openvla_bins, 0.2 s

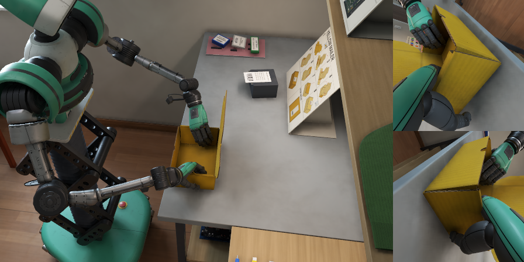R 5 192 1494, 62 58 53, 9 -72 69, 4, tips 17 40 123, 22 59 125, 4 59 125, -12 60 122, -27 60 109. L 33 28 1665, 46 70 55, 14 -66 73, 45, tips 15 -19 124, 21 -80 125, 4 -77 125, -13 -76 121, -28 -78 109. Base. Camera 2000, -1 -72 -70

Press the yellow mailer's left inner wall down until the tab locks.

128 128 128 128 128 128 0 128 128 128 128 128 128 128 128 128 128 128 128 128 128 128 128 129 129 128 128 128 114 128 128 128 128 128 128 128 129 127 128 128 128 128 128 128 128 128 128
